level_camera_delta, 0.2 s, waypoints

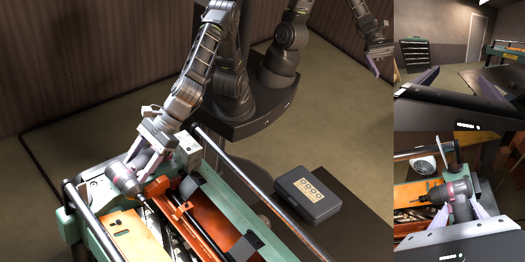R -94 1090 972, -50 78 -38, -63 -3 77, 59. L 802 1142 1567, 17 14 -98, -98 15 -15, 110. Camera 1269, 5 69 72, 100 -7 0

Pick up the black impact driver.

R500499500500500500464 L500500500
